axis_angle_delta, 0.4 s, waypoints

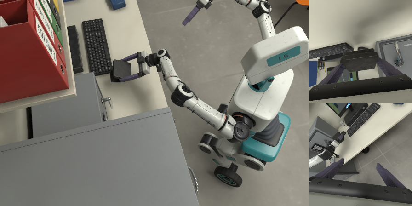R 576 -249 206, 33 62 -71, 15 -78 -61, 128. L 754 183 117, 74 54 -41, -59 81 0, 115. Camera 125 818 1472, 24 -37 -90, -86 -52 -2

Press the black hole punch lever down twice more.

right position: 0.0 0.0 0.0
left position: 0.0 0.0 0.1; rotation: 0.49 -0.87 0.06 0.2; gripper: 10.5
